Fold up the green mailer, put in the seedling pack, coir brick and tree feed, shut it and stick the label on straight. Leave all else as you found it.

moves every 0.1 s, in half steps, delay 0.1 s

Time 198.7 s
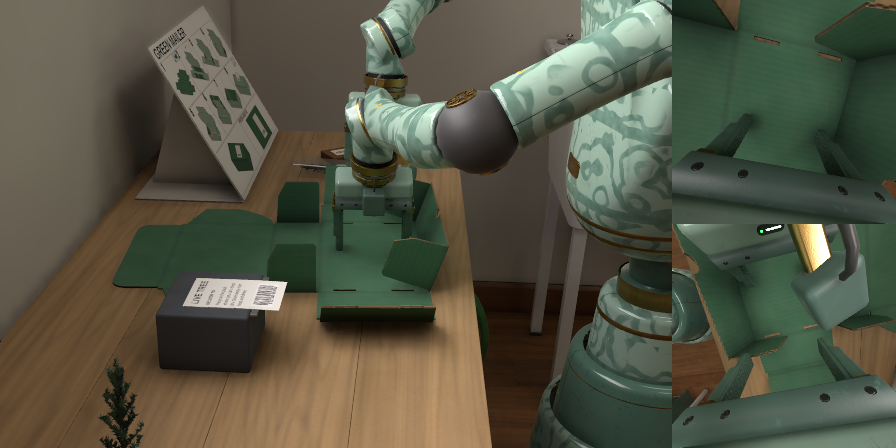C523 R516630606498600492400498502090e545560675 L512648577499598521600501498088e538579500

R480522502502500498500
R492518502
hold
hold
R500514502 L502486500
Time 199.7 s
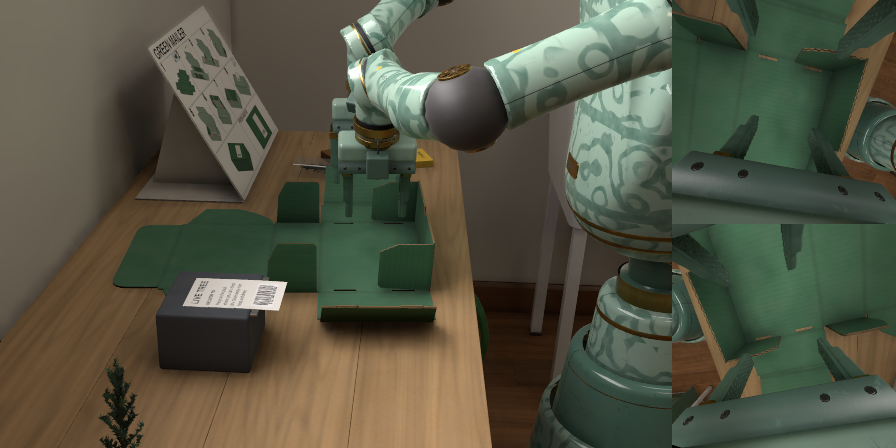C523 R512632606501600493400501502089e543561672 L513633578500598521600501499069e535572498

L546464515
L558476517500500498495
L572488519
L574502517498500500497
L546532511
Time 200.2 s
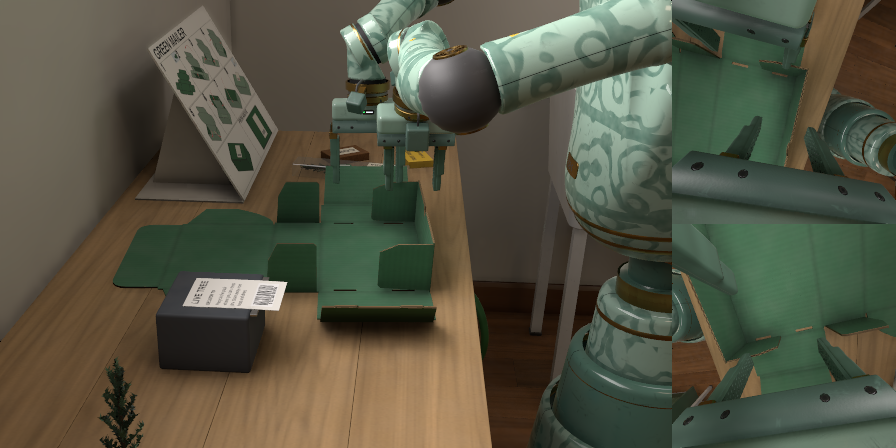C523 R512632606501600493400501502089e543561672 L529626583500598521600500500057e533567499

L512562504500500498487
L496574500
L494570500
L496542500
L500514500
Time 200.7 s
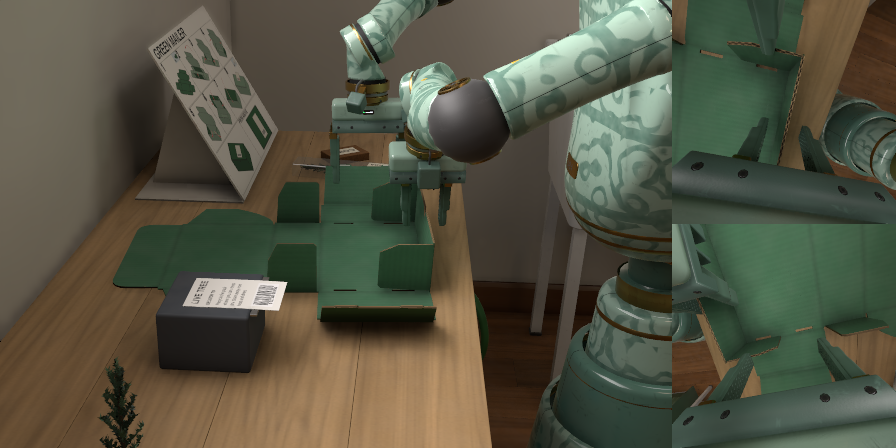C523 R512632606501600493400501502089e543561672 L532642584501598521600500500044e536576501

hold
L500500500500500502460
L498500500500500502460
L500500500500500500467
hold
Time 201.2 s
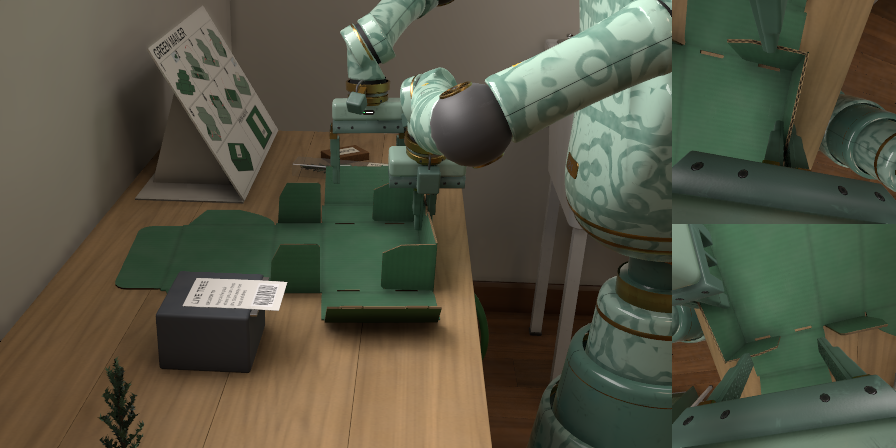C523 R512632606501600493400501502089e543561672 L532642584499598521600501500003e537577501

hold
hold
R486488502500498504500
R466470503500496506503
R446464501500498510500
R434474499500500512500
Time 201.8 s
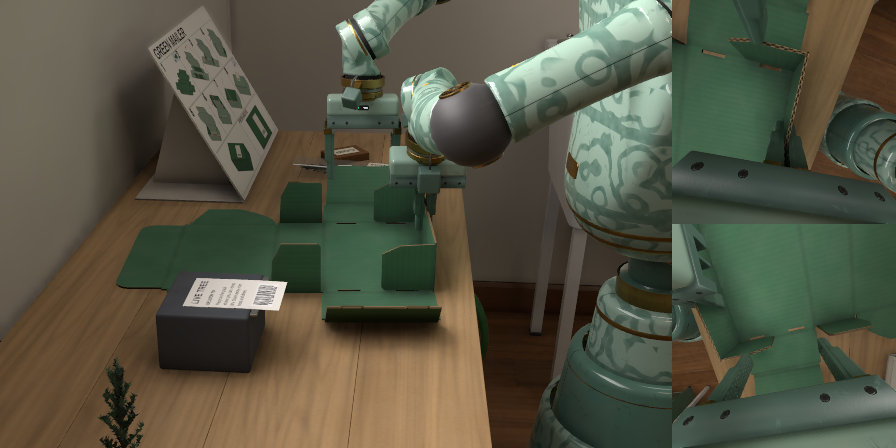C523 R508629607500600493400500500093e543560672 L532642584499598521600501500003e537577501

R428490499500502514500 L500504500
R424504499500502516504 L500508500
R432516499500500512500 L500512500
R444526501500500508500 L500516500
R468518501500500506500
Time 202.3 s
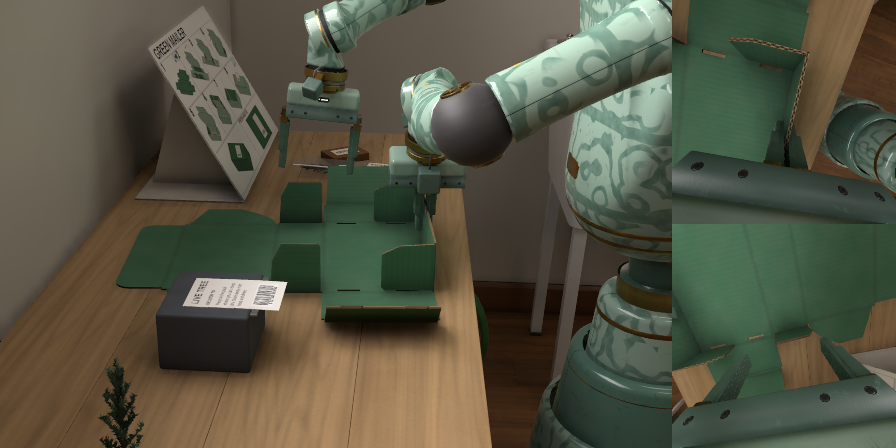C523 R489627607489599493401489501096e539560665 L532642584499598521600501500003e537577501

R490506500
hold
hold
R500524500
R504548500
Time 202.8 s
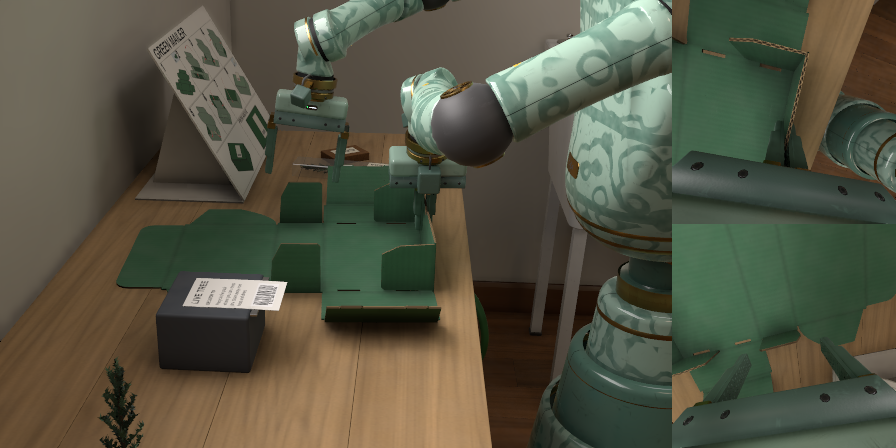C523 R485630607486599493401486501096e539562664 L532642584499598521600501500003e537577501

R506556500
R506550500500498500500
R512530500500498498500
R522506502500498496500
R524486502500500490500e498484510
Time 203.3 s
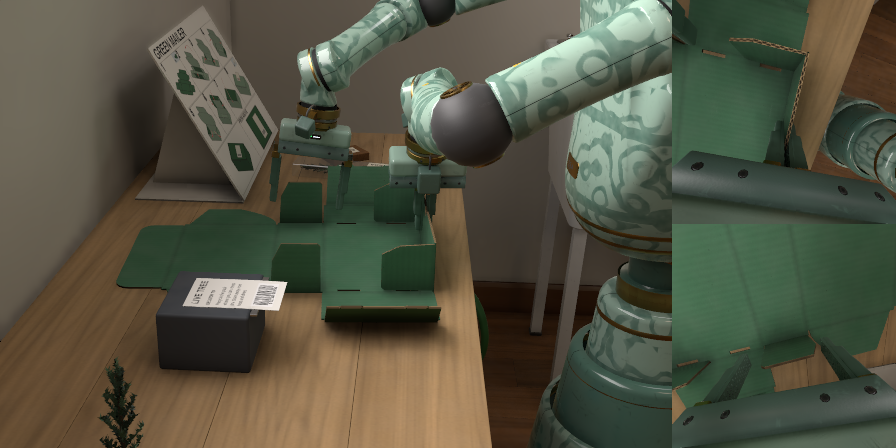C523 R487642606487599493401487500096e540568662 L532642584499598521600501500003e537577501

R524474502500500484496e492476504
R528468502500498480500
R534468499500498480495
R540472501502498482500
R544476501502498482494
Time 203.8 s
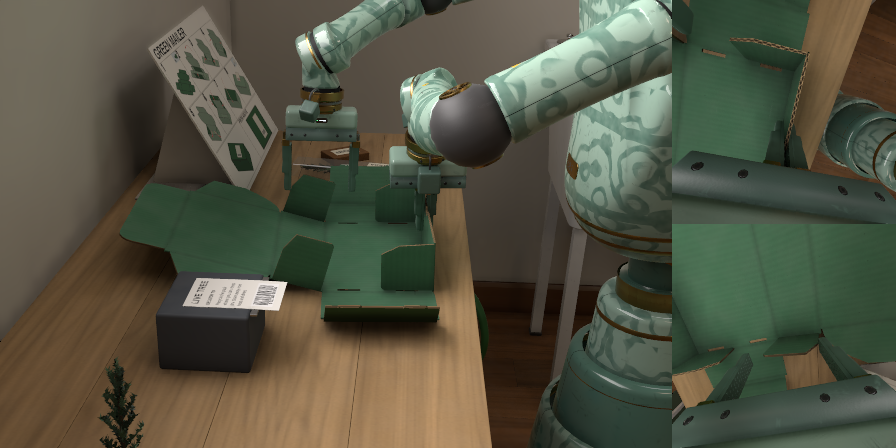C523 R493634607499600493400499500092e539563664 L532642584500598521600500499003e537577501

R548486501500498486500
R548496501500498492492
R548504501 L498516500
R546510501500500494496
R544518501500500498500
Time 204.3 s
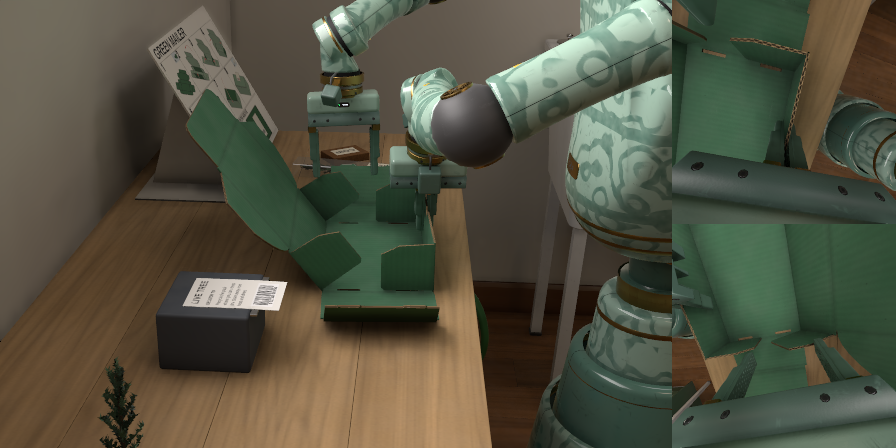C523 R504629607504600493400504499080e541559669 L532642584500598521600500499003e537577501

R542524503500500504500
R534528503502500504500
R520526502502500500487
R508522502
hold
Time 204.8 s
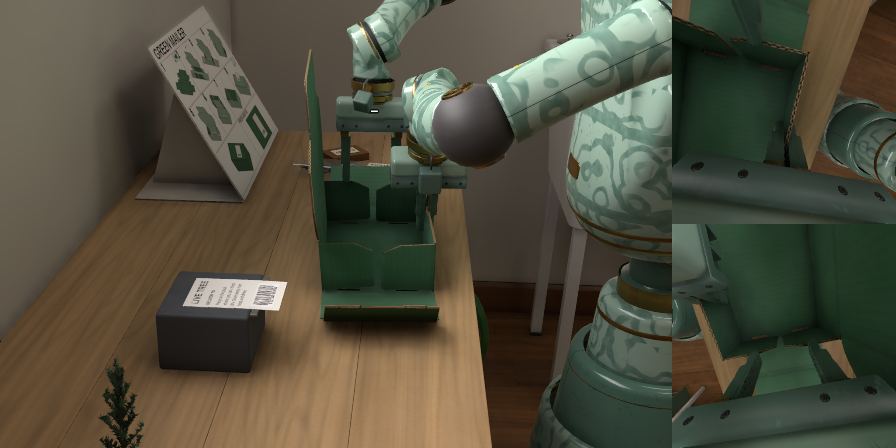C523 R513632607498600493400498499063e544561673 L532642584499598521600501499003e537577501

R502514502
hold
hold
L496516500500500498531
hold
hold
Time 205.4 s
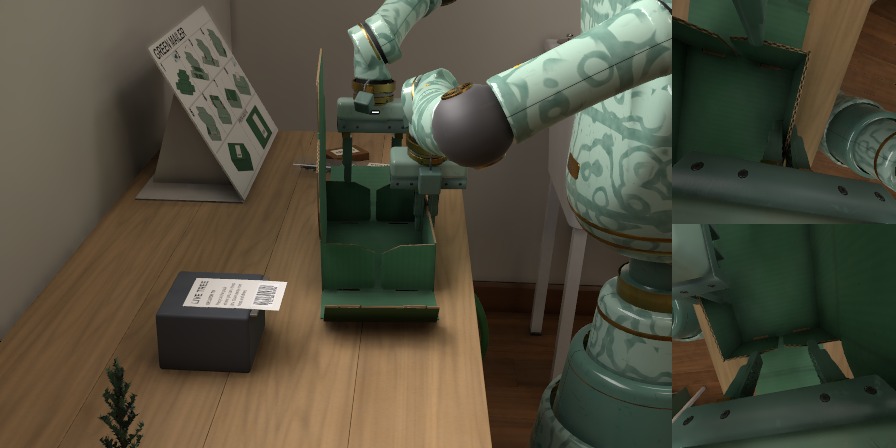C523 R513632607499600492400498499063e544561674 L532644583500598521600500499023e537577501

hold
hold
hold
L500478500
L502438498500498500500
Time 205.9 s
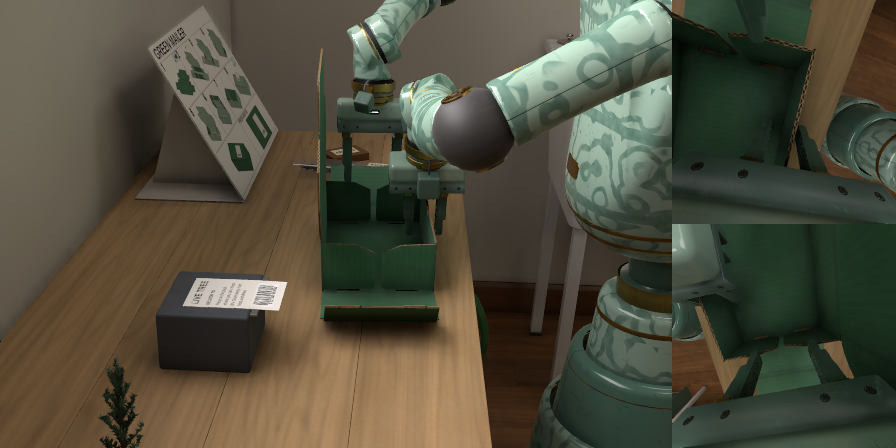C523 R513632607499600492400499499063e544561674 L532644584500598521600500499034e537578501

L500420486500494500500
L496426472500488498500
L489442452502478494497
L483460432502464490500
L481474418504454486500
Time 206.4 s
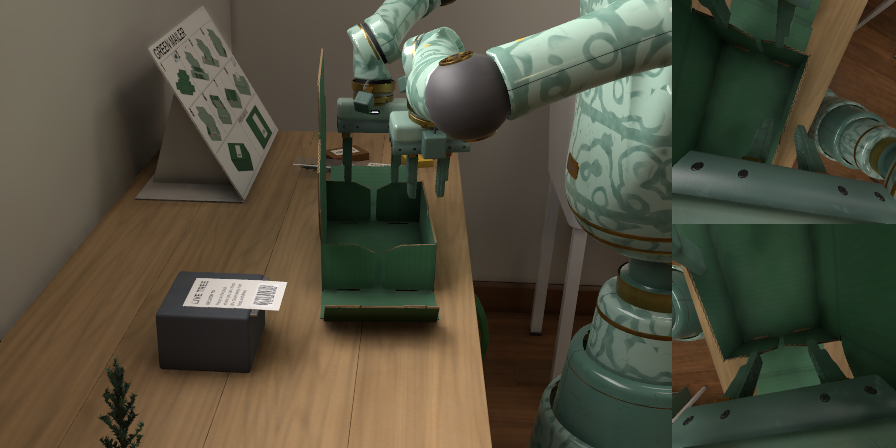C523 R513632607499600492400499499063e544561674 L531626576499597523599498513031e534567493

L478482408504450486500
L476488404504450486496
L474490402504450486500
L476494402506450486500
L476500404506448484500
